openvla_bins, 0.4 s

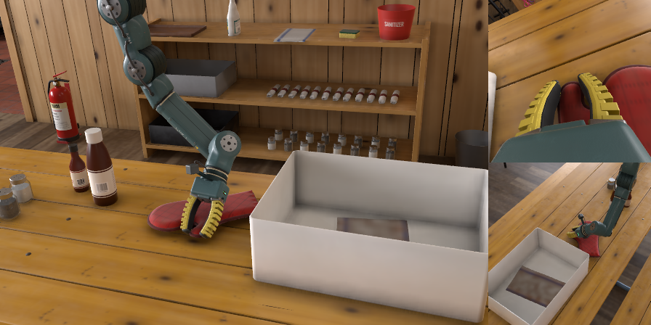R -116 169 1316, -29 90 -32, -90 -15 41, 34. Base. Camera 748, -6 -90 -44

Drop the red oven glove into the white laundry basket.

129 79 104 128 127 127 69 128 128 128
